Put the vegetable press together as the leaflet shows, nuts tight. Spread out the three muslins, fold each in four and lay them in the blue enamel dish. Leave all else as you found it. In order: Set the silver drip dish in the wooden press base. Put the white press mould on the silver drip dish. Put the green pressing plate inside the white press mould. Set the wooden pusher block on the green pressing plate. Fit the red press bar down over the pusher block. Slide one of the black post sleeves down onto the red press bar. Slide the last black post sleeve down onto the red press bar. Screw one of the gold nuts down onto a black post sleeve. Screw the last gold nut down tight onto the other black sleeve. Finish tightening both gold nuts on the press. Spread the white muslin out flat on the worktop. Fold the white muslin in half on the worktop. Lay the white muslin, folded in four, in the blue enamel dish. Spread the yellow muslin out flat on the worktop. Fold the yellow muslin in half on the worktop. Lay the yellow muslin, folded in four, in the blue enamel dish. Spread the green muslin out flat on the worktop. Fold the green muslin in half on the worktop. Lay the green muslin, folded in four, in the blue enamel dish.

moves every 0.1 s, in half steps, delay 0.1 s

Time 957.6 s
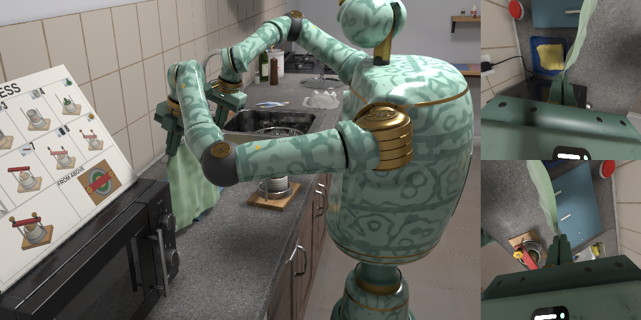C523 R479614582473595515417469547002e540547628 L450614531473595515582531453002e489591462

hold
hold
hold
hold
hold
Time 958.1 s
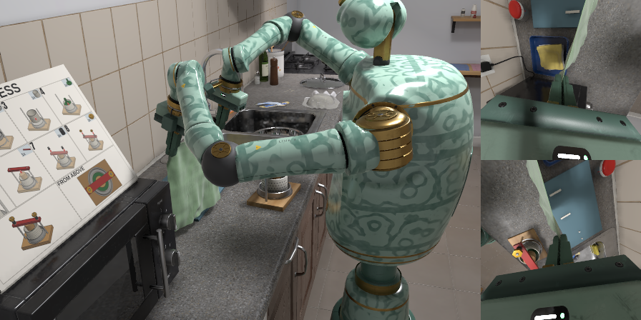C523 R480614582473595515417469547002e540547629 L450614531473595515582531453002e489591462

hold
R496502501 L496504499
R488506501501502502500 L490508501501500502500
R482512501501502504500 L482514503503500503500
R478516502503500505500 L480518501503500505500
R479520499503500505500 L481522499503500505500
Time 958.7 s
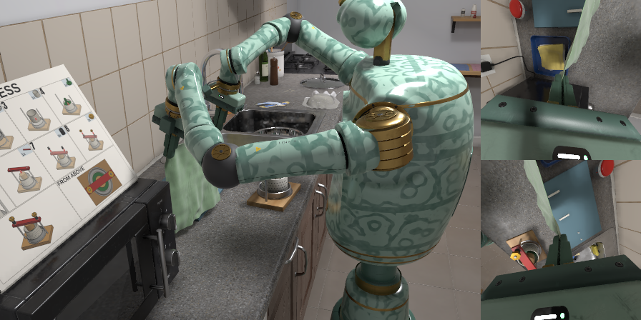C523 R477615583472595516418468547002e539548628 L448616532472595516582532453002e489593462

R483524498502500508500 L485524498503500505500
R489526497502500506500 L486526495
R494528493501500504500 L492528494501500504500
R501522489500500500500 L502524491501500502500
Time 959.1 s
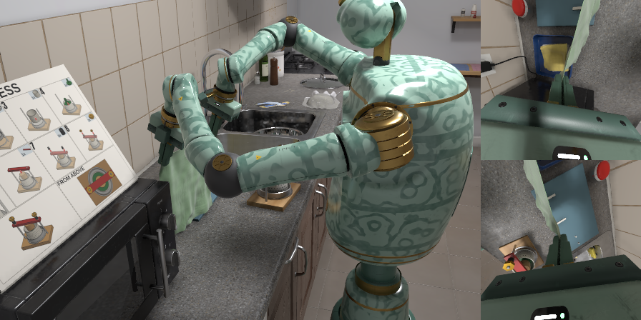C523 R473621582469593518419464546002e536551627 L444621531469593518581536454002e490598462

R513520486499500496500 L513522486499500498500
R521518484497502497500 L521518484497500495500
R525516485497502497500 L525516485497500495500
R526514487497500497500 L525516485497502497500
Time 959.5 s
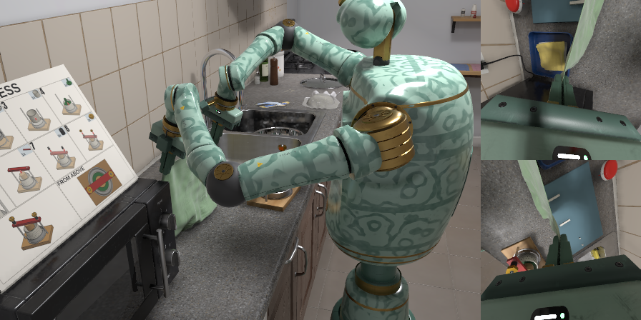C523 R475626580470594517419465547002e534553626 L446626529470594517582535454002e491601459

R525516485499500496500 L525516485499500496500
R525518485499500496500 L525516485499500496500
R525518485499500496500 L523518486497500497500
R523516486497500497500 L523518486497500497500
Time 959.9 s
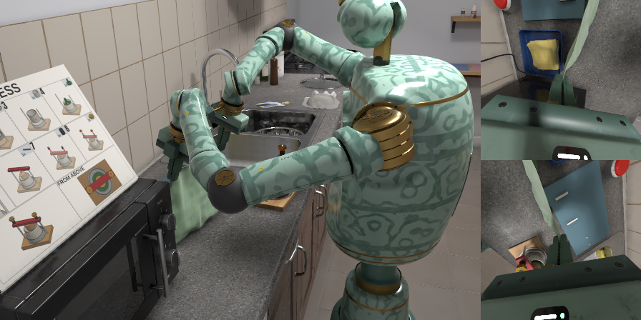C523 R481630576473595516418468547002e534554625 L452630525472595516582532453002e492603453

R523518486497500497500 L524518488499500496500
R523518486 L523518486
R525518485499500498500 L523518486498500499500
R523516486499500496500 L523518486497500497500
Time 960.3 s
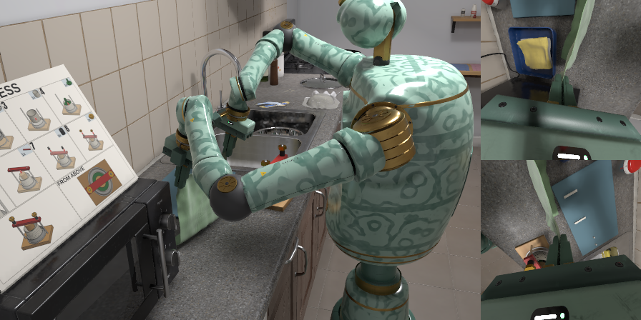C523 R485633574474596515417470548002e533555625 L456634523474595515583530453002e493605450

R522516488 L524518488
R518514489498500499500 L518514489
R514510492 L513510493499500498500
L507504496
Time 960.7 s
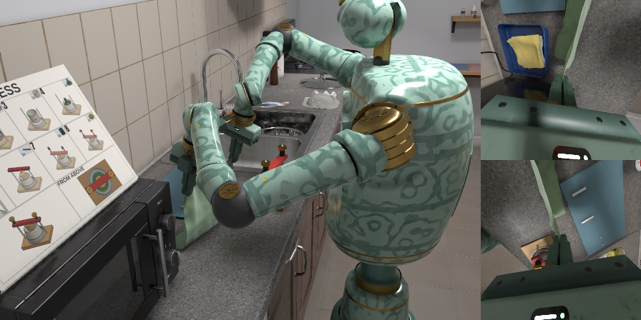C523 R490637571476596514417472548002e532555624 L461637520475596514583528452002e494607447

R504502499
hold
hold
hold
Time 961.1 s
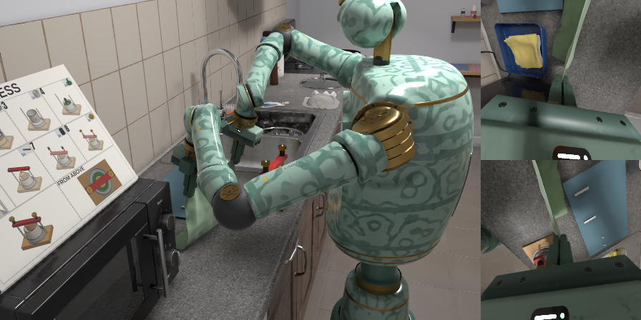C523 R491638571476596513417472548002e532556624 L461638519476596513584527452002e495607446

hold
hold
hold
hold
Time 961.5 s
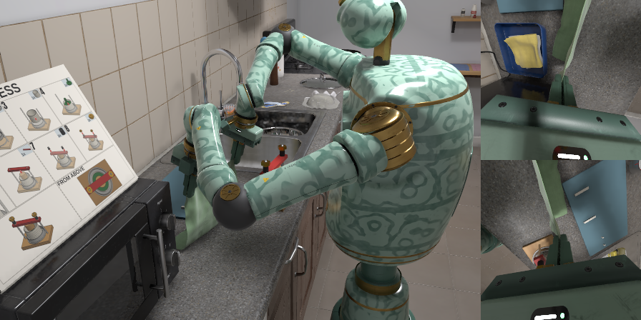C523 R491638571476596513417472548002e532556624 L461638519476596514584527452002e495607446

R505504497 L506504498
R511508495499500498500 L511508495
R516514492 L518514489499500498500e508514490
R519518487499500498500 L521518486
R523520486499500498500e490502486 L523520486498500499500
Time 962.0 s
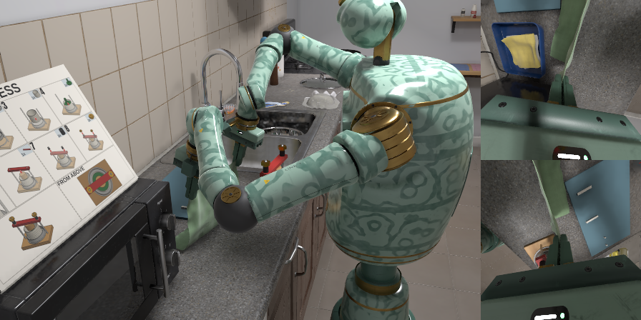C523 R492639570477596513416473548002e531556624 L463640518477596513584527452002e495608445

R523518486499500496500 L522520488498500499500
R522520488 L522520488499500496500
R522522488497500497500 L522522488499500496500
R521522486 L524522488
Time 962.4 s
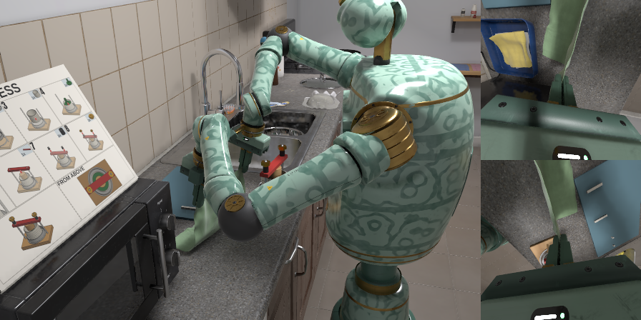C523 R498645567479597513416475548002e529558621 L469645515479597512584525452002e498611441

R523520486 L524522488498500499500
R524520488499500498500 L521520486
R522522488499500496500 L519520487499500496500
R520522489499500496500 L522522488499500496500
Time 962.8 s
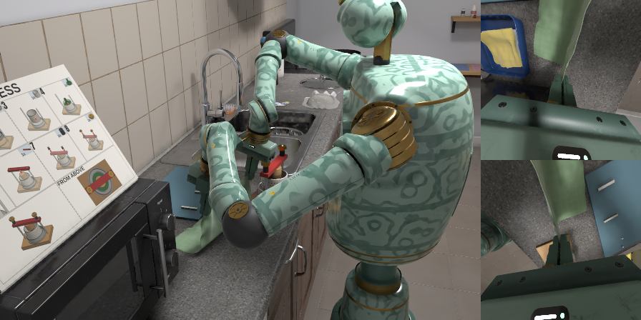C523 R502649564480597512415477548002e527560620 L473649513479597511584524452002e499613439

R519522487497500497500 L522522488497502497500
R522522488 L522522488497502497500
R522522488497500497500 L522522488499500496500
R522522488 L522524488499500496500
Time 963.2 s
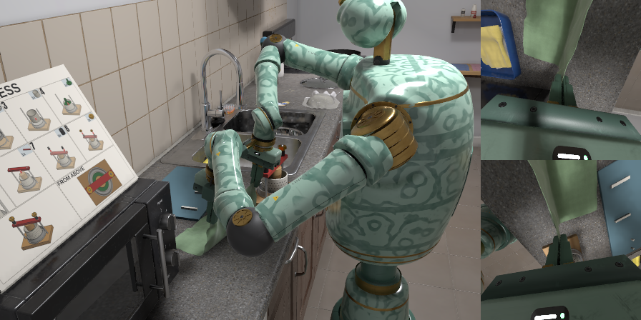C523 R506654561482598510415480548002e525563618 L477654510482598510585521451002e501615436

R522524488499500496500 L520524489497500497500
R520522489499500496500 L520524489497500497500e513518493
R520522489497502497500 L520522489497500497500
R522524488497500497500 L520522489499500496500
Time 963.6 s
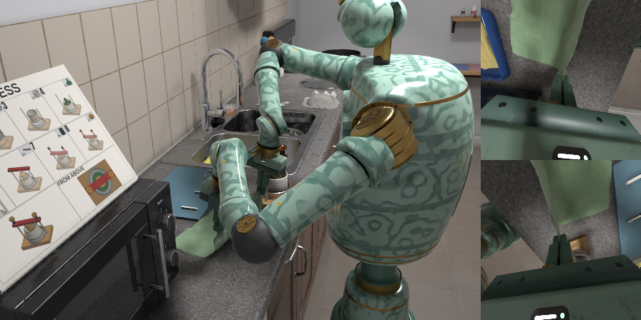C523 R510659559485598509414482549002e523566616 L481659508484598509585518451002e504618434

R522524488497500497500 L520522489499500496500
R522524488497500497500 L519524487497500497500
R520522489499500496500 L519524487497500497500
R520522489499500496500 L522524488497500497500
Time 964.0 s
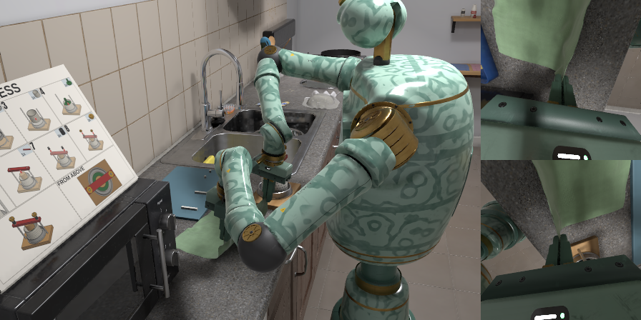C523 R514664556487599507414485549002e522571614 L485664505487599507586515451002e507621432

R520522489497500497500 L522522490499500496500
R520524489497500497500 L520522491499500496500
R520524489497500497500 L520524489497500497500
R520524489497500497500 L519524487497500497500
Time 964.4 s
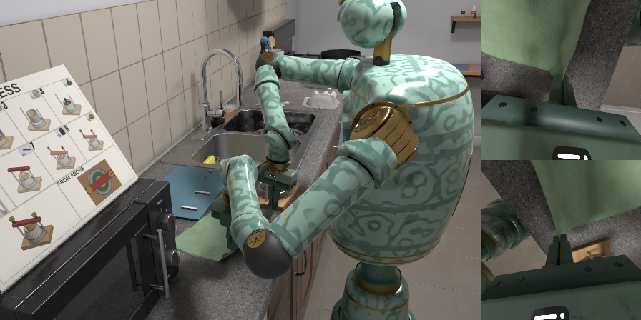C523 R519669554490599506414488549002e520575612 L490669503490599506586512451002e509623430

R522522488499500496500 L520524489499500496500
R522522488 L520522491
R520522489 L520524489
R520522489 L520522489
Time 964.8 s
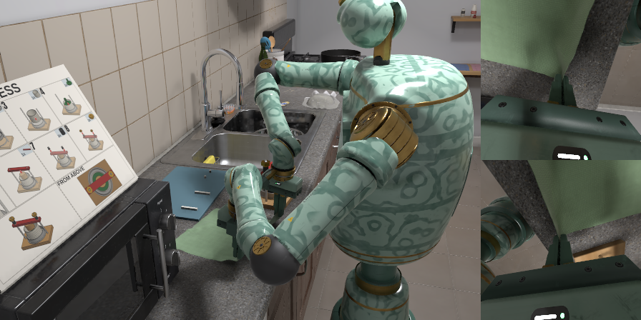C523 R523674552492600505413491549002e519580610 L494674501492600505587510451002e512625427

R520520491501500502500 L520520489501500502500
R516516492501500504500 L516514492501500504500
R513510493501500504500 L515510494501500504500
R507504496 L509506496
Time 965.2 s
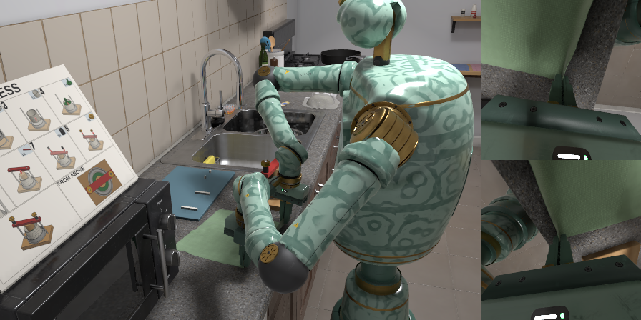C523 R527678549491599506414489549002e518585606 L498678499490599506586511451002e516627425

hold
hold
hold
R500500500 L500500500
R500498500502500499510 L502496499500500500510
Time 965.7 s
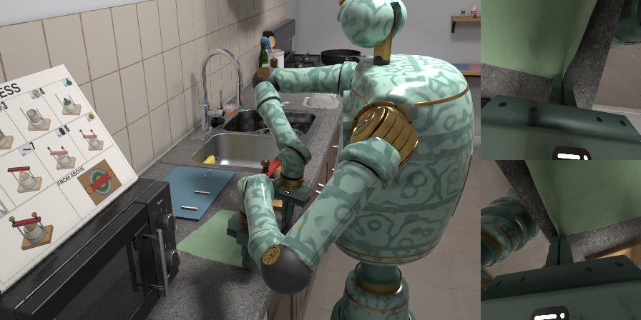C523 R527679549490599506414488549002e517585605 L499679498489599506586513451002e516627424

R504498499502500499505 L503496497500500500505
R508498498 L507498496500500500497
R509498496500500500503 L509498496
R507498496500500500506 L509498496
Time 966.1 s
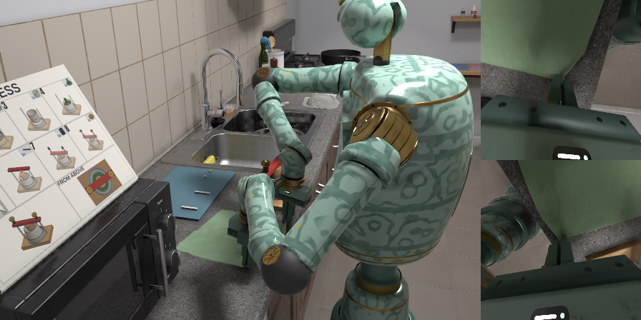C523 R528678549490599507414488549004e517585604 L499678498489599506586513451007e517627423

R507498496 L507498496
R509498496500500500504 L507500496500500500506
R509498496 L507500496
R509500496500500500503 L509498496500500500503
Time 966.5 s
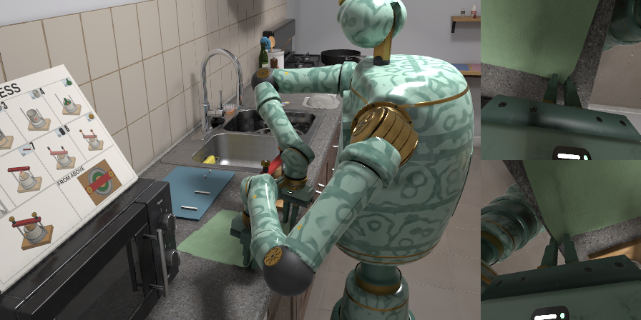C523 R530678548490599507414488549014e517585603 L501678497489599506586513451014e517627422

R509500496 L509498496
R509498496500500500504 L507498496500500500504
R507498496 L507500496
R507500496 L509500496
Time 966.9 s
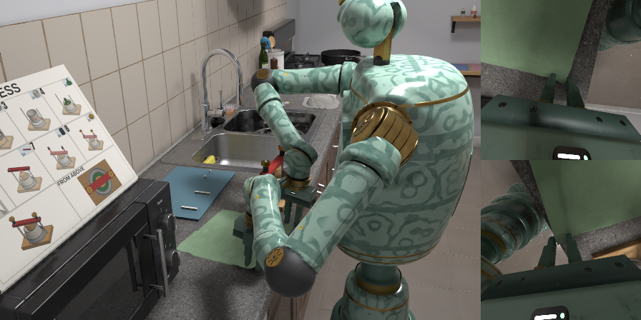C523 R532678547490599507414488549021e516585601 L503678496489599506586513451021e518627421

R505500497
hold
hold
hold
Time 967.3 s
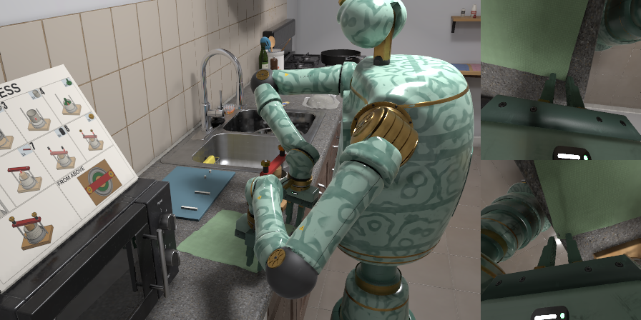C523 R532678546490599507414488549021e516585600 L504678495489599506586513451021e518627420

R498486501498500499500 L500484500499500498500
R494470500498498499505 L498470501499496496506
R485458500498488499500 L499462502499488496500
R475456500497480497508 L500462506499478496503
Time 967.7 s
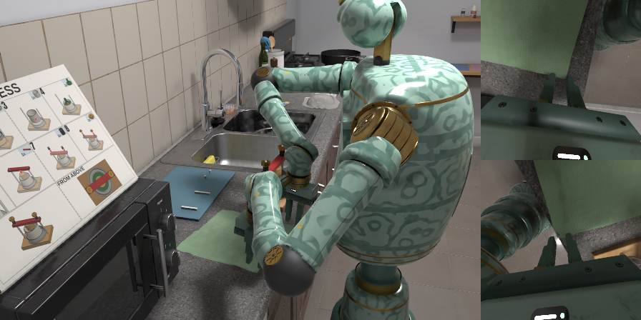C523 R531674546490599505413489548025e516581603 L503674495490599505587511453027e516624421

R459460502499472496500 L503468512498470494500
R445468504499466498503 L507476519498466494503e476494527
R439474504499466498500 L508484523499464496500
R435480505499466498503 L509488525499464496503
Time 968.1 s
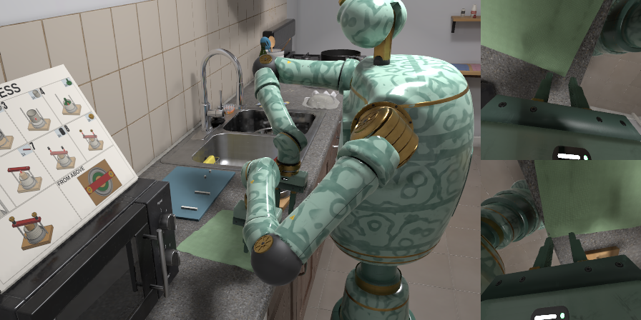C523 R524667546492600503405491531032e518575607 L504668498493600503595508470033e512622425

R435486505499464498500 L510494524499464496500
R435490505499464498500 L510498524501464496500
R439496505499464498500 L510500522501464496500
R445498502499462498503 L510500522501464496504
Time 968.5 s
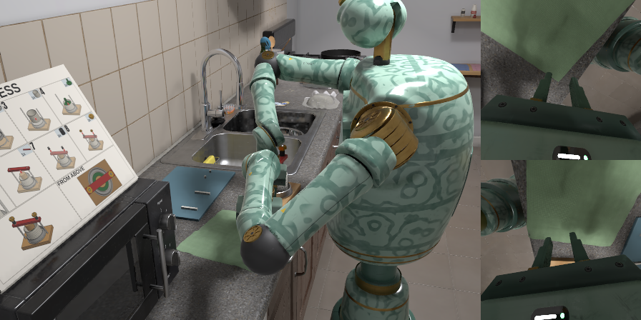C523 R510664547493600501400493506035e520574611 L506667503495600501600505496036e507621431

R447502502499462498500 L512500524501464498500
R447502503499462498500 L514502523501464498500
R447502503501462498500 L514502523501464498500
R449504501502462499504 L514502523501464498504e494506524
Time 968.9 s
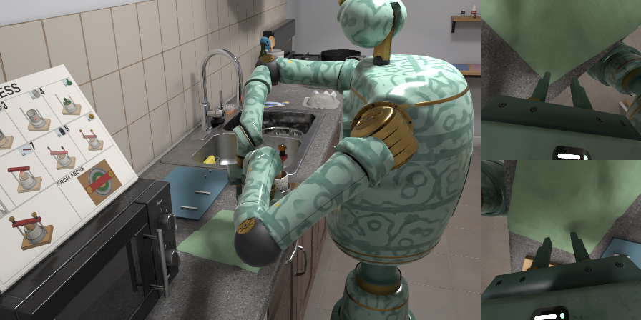C523 R496664548496600499403496475038e520579611 L509667508498600500596502527040e504620438

R449504501500464500500 L514504521501464498500
R449504501500464500500 L516504523501464498500
R451504502502462499500 L516502523501464498500
R451506501501462498503 L516504523501464498500
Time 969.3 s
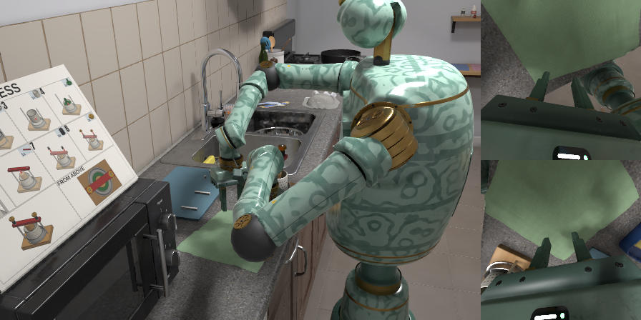C523 R487665548498600499412497453042e519582609 L511668512499600500588501548044e503621441

R451508501499464498500 L516506523502464499500
R448510499500462500500 L517506526502464499503
R448516499502462501500 L519508526500464500500
R448522497502462501500 L518512522500462500500e503514526
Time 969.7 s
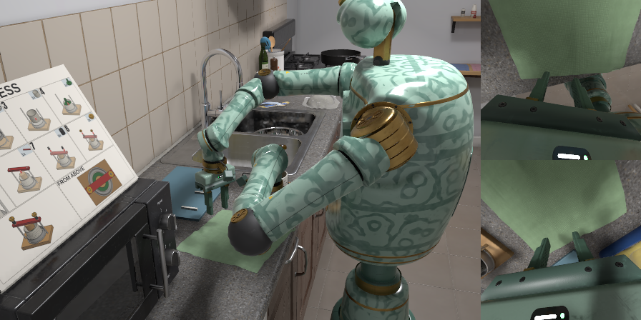C523 R474667548500600499431499428045e517589602 L515670518500600501569500572044e501621449

R456530497500464500500 L514516515502464499500
R467534498500466500500 L509520510502466499500
R484536500501478502500 L506526507502478499500
R496532499 L503528503
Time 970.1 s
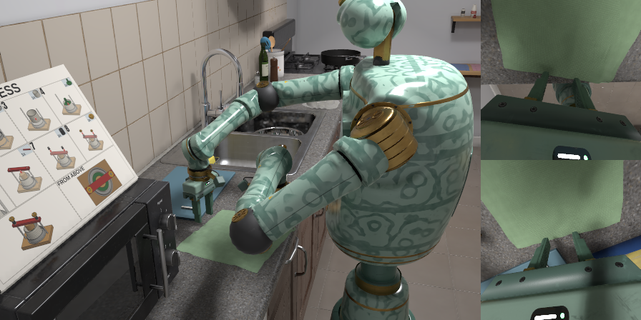C523 R466673548501600500451500413045e516597595 L517674521500600501548499588047e503625451

R500518500501498502500 L502518499500500500500
hold
hold
hold
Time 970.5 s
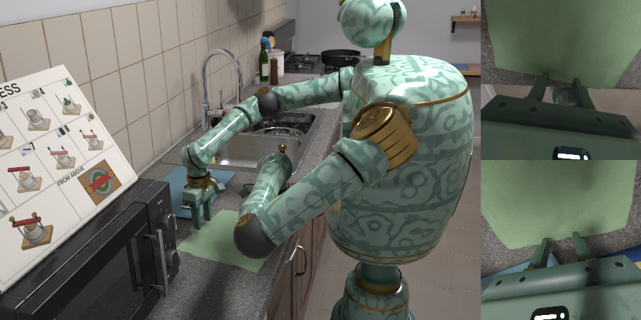C523 R466677547501600500453500412045e516599594 L518677522500600501547499588047e504626451

R502502499 L502502499
R502504499500502500500 L502504499
R502506499 L501506498
R501506498501502502500 L501508496500502500500
R501506498501502502500 L501508496
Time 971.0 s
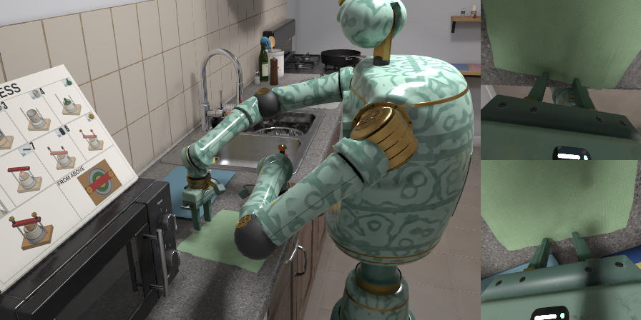C523 R466678547500600500452500412045e516599594 L518678521500600501547499588047e504627450

R504504499 L501506498
R502502499
hold
hold
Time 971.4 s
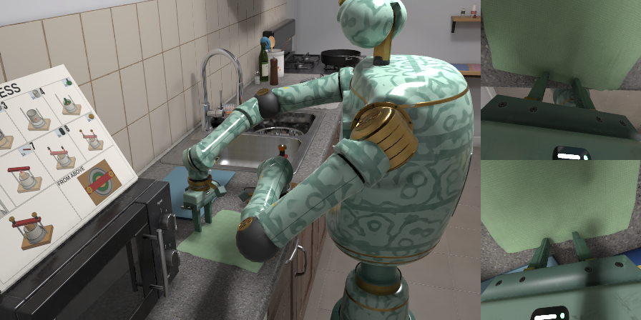C523 R466679547500600500451500413045e517600594 L518679521500600501548499588047e505628450

hold
R502502499 L500500500
R500504500 L500504500
R500506500 L502506499
R500508500 L502506499
R502508499 L500506500
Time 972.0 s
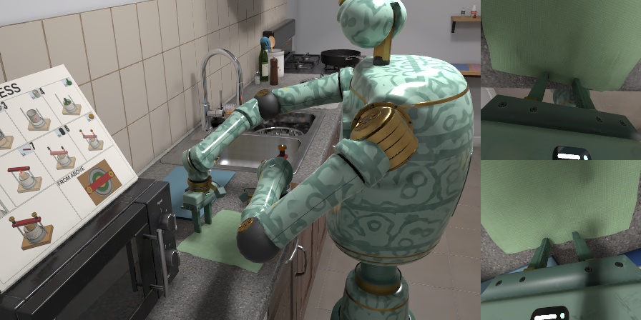C523 R466680547500600500451500413045e517600594 L518680521500600501548499588047e505628449

R502508499 L500506500
L500506500498500501497
L500508500500500500509
L500506500
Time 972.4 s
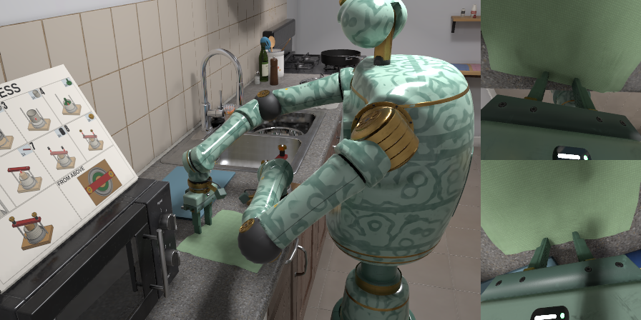C523 R466680547499600500451500413045e517601593 L518681521500600500548500588044e506629450

hold
hold
hold
hold
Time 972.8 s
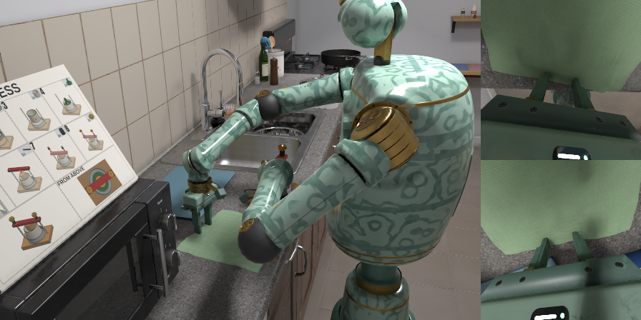C523 R466680547499600500451500413045e517601593 L518681521500600501548499588045e506629450

hold
hold
R502508501500502500496 L500506500500500500495
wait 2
L499504498
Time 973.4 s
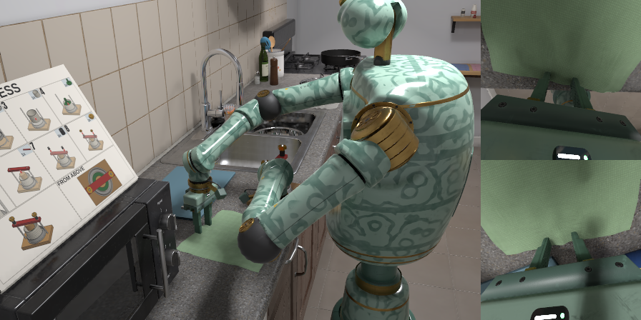C523 R466680547499600500451500413041e517601593 L518681521500600501548500588041e505629450

R500506500499500498495 L499504498500500500495
R500508500 L500506500
hold
hold
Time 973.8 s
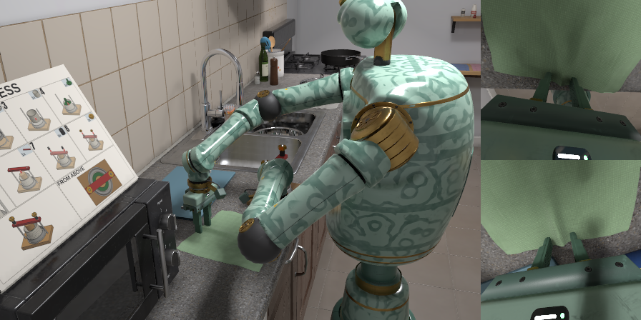C523 R466680547500600500451500413036e517601593 L518681521500600501548500588036e505629450

R501506502500500500497 L500506500499500498497
L500506500499500498497
R501508502
L500504500
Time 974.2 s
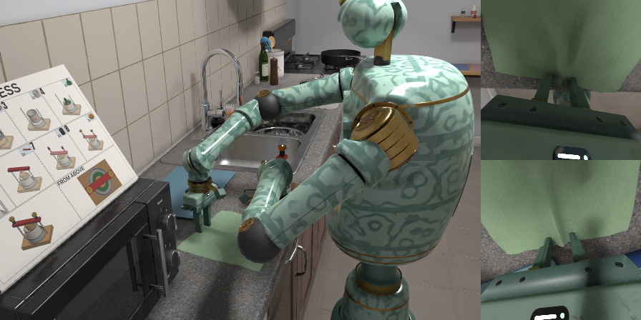C523 R466680547500600500451500413033e517601593 L518681521501600500548499588033e505628450

R501508502500500500494 L500504500500500500494
L500506500
hold
hold
R500508500500500500497 L500506500500500500497
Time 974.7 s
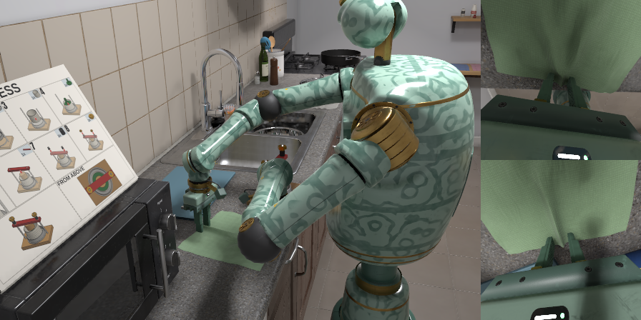C523 R466680547499600500451500413027e517601593 L518681521500600500548500588027e505628450

hold
hold
hold
R501508502500500500495 L500506500500500500494
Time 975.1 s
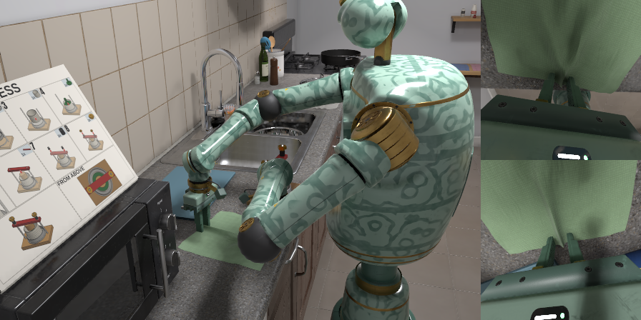C523 R466680547499600500451500413025e517601593 L518681521500600500548500588025e505628450

hold
hold
hold
R501506502499500498495 L499506498500500500497
hold
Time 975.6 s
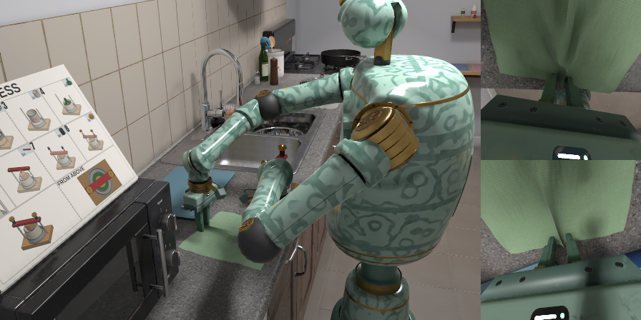C523 R466680547499600500451500413020e517601593 L518681521500600500548500588019e505628450

R500508500
hold
R502508499500500500497 L500506500500500500494
R500508500500500500497
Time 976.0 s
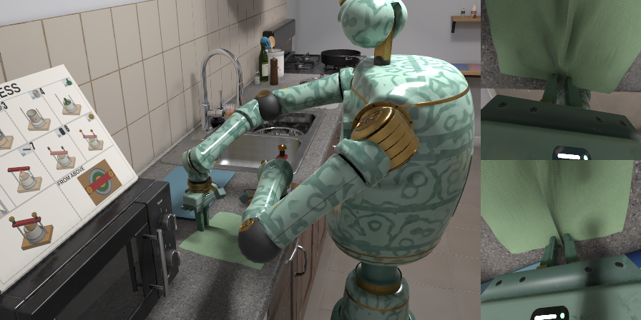C523 R466680547500600500451500413015e517601593 L518681521500600501548499588016e505628450

R501508502
hold
R502508501500500500496 L500506500500500500497
hold
L500506500500500500503
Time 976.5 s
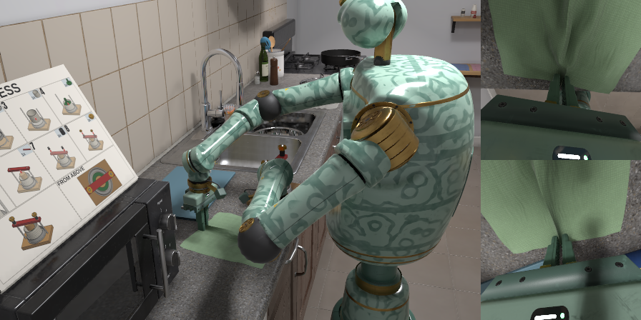C523 R466680547499600500451500413007e517601593 L518681521500600501548499588006e505628450

hold
R501508502500500500497 L500506500500500500497
L499506498500500500497
R501508502499500498505
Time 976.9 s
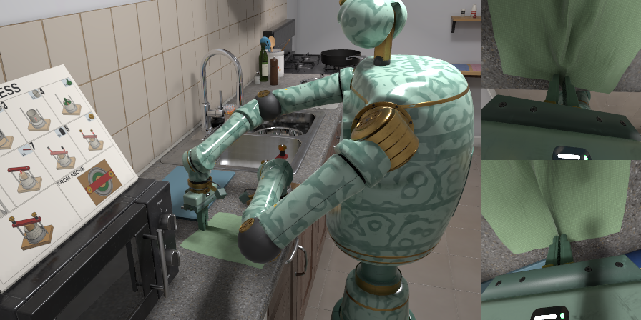C523 R466680547499600500451500413003e517601594 L518681521500600501548499588002e505628450

L499506498500500500505
R501508502500500500495 L500506500500500500495
hold
hold
